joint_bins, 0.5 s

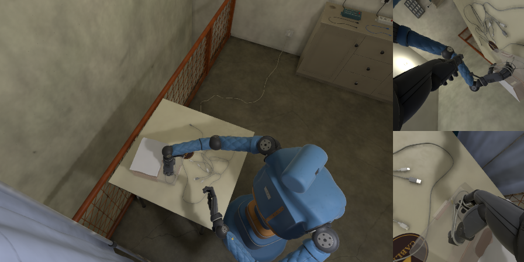R joints 55 39 -30 52 53 -90 -60, 549 -488 826, -29 -41 -86, 49 71 -50, 60, tips 17 8 121, 27 85 125, 6 84 124, -16 84 121. L joints 63 15 -76 92 -46 18 16, 486 -183 1025, 62 -79 0, 79 62 0, 0, tips 67 -95 79, 27 -80 104, 6 -85 111, -16 -79 105. Torso joints 356. Camera 690 181 2377, -21 -48 -85, -93 37 3

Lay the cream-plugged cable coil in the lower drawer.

130 128 122 133 119 121 136 184 128 128 128 128 128 128 128 128 129 128 129 127 128 128 128 128 128 128 128 0 128 128 128 128 128 128 128 128 128 128 128 128 128
